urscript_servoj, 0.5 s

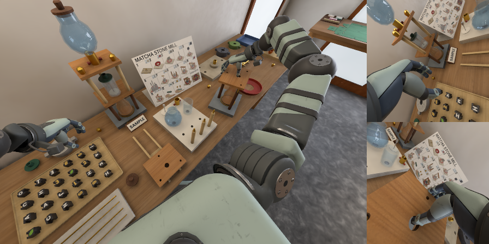R joints 138 67 36 52 64 -48 -125, 473 -554 212, -2 5 -100, 87 50 1, 68, tips 12 -1 105, 17 81 107, 4 78 106, -10 78 102. L joints 143 52 62 128 59 -5 -34, 443 168 260, 0 0 -100, -92 39 0, 40, tips 13 -13 104, 20 -66 105, 5 -66 105, -9 -34 56. Torso joints 689. Base. Head -32 57. Camera 113 -38 629, 46 -28 -84, -52 -85 0
servoj([2.4039, 1.1619, 0.6235, 0.9069, 1.1175, -0.8375, -2.1872]) # right
rq_move(40) # right
set_thumb([0.012, -0.001, 0.105]) # right
set_index([0.017, 0.081, 0.107]) # right
set_middle([0.004, 0.078, 0.106]) # right
set_ring([-0.010, 0.078, 0.102]) # right
servoj([2.5020, 0.9076, 1.0792, 2.2390, 1.0367, -0.0822, -0.5967]) # left
rq_move(128) # left
set_thumb([0.013, -0.013, 0.104]) # left
set_index([0.020, -0.066, 0.105]) # left
set_middle([0.005, -0.066, 0.105]) # left
set_ring([-0.009, -0.034, 0.056]) # left
set_torso([0.689])
set_base([0.000, 0.000, 0.0000])
set_head([-0.5508, 0.9993])

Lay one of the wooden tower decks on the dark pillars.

servoj([2.3578, 1.1801, 0.6573, 0.9084, 1.1027, -0.8326, -2.1864]) # right
rq_move(89) # right
set_thumb([0.012, 0.015, 0.106]) # right
set_index([0.017, 0.077, 0.108]) # right
set_middle([0.004, 0.071, 0.105]) # right
set_ring([-0.010, 0.074, 0.103]) # right
servoj([2.5017, 0.9086, 1.0788, 2.2399, 1.0364, -0.0816, -0.5971]) # left
set_thumb([0.013, -0.014, 0.104]) # left
set_ring([-0.008, -0.034, 0.056]) # left
set_head([-0.5479, 0.9995])
